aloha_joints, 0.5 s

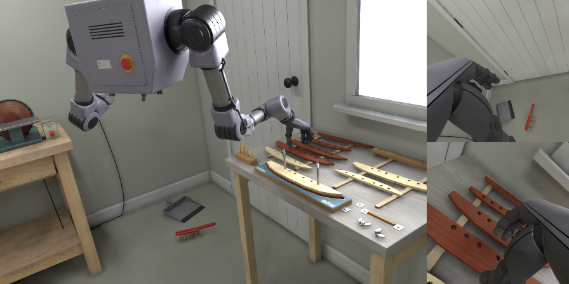R joints 16 -3 70 -25 -56 39, 570 -301 56, 0 0 -100, 86 -51 0, 59, tips 15 10 124, 24 83 125, 5 84 125, -14 84 122, -36 84 110. L joints 4 31 130 26 -92 19, 460 353 293, 1 0 -100, -100 1 -1, 96, tips 15 12 123, 26 -105 124, 5 -106 125, -16 -106 122, -39 -100 104. Torso joints 657. Base. Camera -822 -741 661, 79 49 -36, 48 -87 -13
[0.073, 0.543, 2.265, 0.454, -1.604, 0.325, 1.00, 0.015, 0.012, 0.123, 0.026, -0.105, 0.124, 0.005, -0.106, 0.125, -0.016, -0.106, 0.122, -0.039, -0.100, 0.104, 0.278, -0.045, 1.227, -0.437, -0.973, 0.685, 0.61, 0.015, 0.010, 0.124, 0.024, 0.083, 0.125, 0.005, 0.084, 0.125, -0.014, 0.084, 0.122, -0.036, 0.084, 0.110, 0.657, 0.000, 0.000, 0.000]

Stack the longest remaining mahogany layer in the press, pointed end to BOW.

[0.073, 0.542, 2.265, 0.453, -1.605, 0.324, 1.00, 0.015, 0.012, 0.123, 0.026, -0.105, 0.124, 0.005, -0.106, 0.125, -0.016, -0.106, 0.122, -0.040, -0.100, 0.104, 0.285, -0.044, 1.175, -0.447, -0.933, 0.707, 0.63, 0.015, 0.008, 0.124, 0.024, 0.085, 0.125, 0.005, 0.085, 0.125, -0.014, 0.085, 0.122, -0.036, 0.086, 0.110, 0.657, 0.000, -0.001, 0.000]
